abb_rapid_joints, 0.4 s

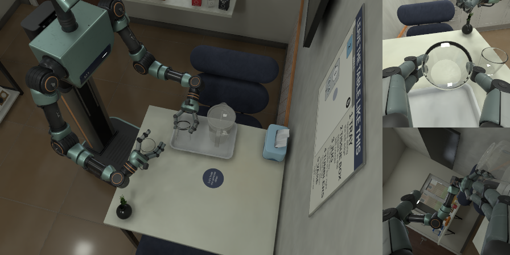R joints 8 19 82 123 -80 60, 514 -146 276, 22 94 25, 51 11 -86, 89, tips 0 -53 145, 12 52 147, -12 52 147. L joints 20 -1 77 66 -83 2, 568 16 174, 16 -92 -37, -98 -12 -13, 64, tips 0 42 145, 12 -38 147, -12 -40 147. Torso joints 742. Base. Camera 1014 -689 1580, -25 44 -86, 88 47 -1
T_ROB_R: MoveAbsJ [8.4,18.9,81.6,123.4,-79.7,59.7], vmax, fine, tool0;
T_ROB_R: g_MoveTo 88.6;
T_ROB_R: Set_thumb [0.0,-53.3,145.2];
T_ROB_R: Set_index [11.5,52.4,146.6];
T_ROB_R: Set_middle [-11.5,52.4,146.7];
T_ROB_L: MoveAbsJ [20.4,-0.9,77.0,66.2,-83.3,2.4], vmax, fine, tool0;
T_ROB_L: g_MoveTo 63.9;
T_ROB_L: Set_thumb [0.0,42.2,145.2];
T_ROB_L: Set_index [11.5,-37.7,146.5];
T_ROB_L: Set_middle [-11.5,-39.7,146.6];
Set_torso [742.0];
Set_base [0.0,0.0,0.0];

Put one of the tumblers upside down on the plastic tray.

T_ROB_R: MoveAbsJ [8.3,18.9,81.6,123.5,-79.7,59.7], vmax, fine, tool0;
T_ROB_R: g_MoveTo 89.2;
T_ROB_R: Set_thumb [0.0,-53.5,145.2];
T_ROB_R: Set_index [11.5,52.8,146.5];
T_ROB_R: Set_middle [-11.5,52.8,146.6];
T_ROB_L: MoveAbsJ [22.1,-3.8,73.8,42.1,-82.3,13.9], vmax, fine, tool0;
T_ROB_L: g_MoveTo 49.0;
T_ROB_L: Set_thumb [0.0,4.5,134.3];
T_ROB_L: Set_index [11.5,-9.2,139.7];
T_ROB_L: Set_middle [-11.5,-8.9,139.8];
